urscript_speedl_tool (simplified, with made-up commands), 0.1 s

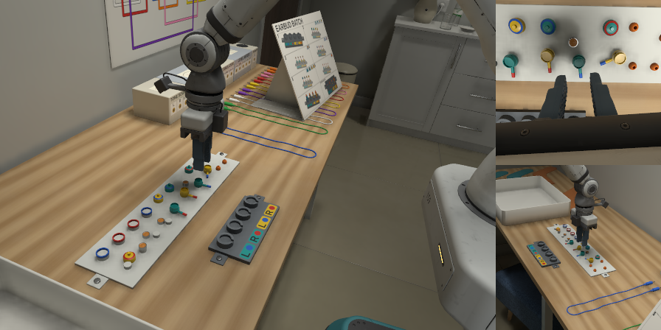R -56 391 640, 0 100 0, 27 0 96, 27. Base. Camera 464, 5 52 85, 100 -10 0

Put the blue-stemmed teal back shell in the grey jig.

speedl(in_tool([0.008, 0.004, 0.083, 0.00, 0.00, 0.00]), a=5)
rq_move(193)
set_base([0.000, 0.000, 0.00])
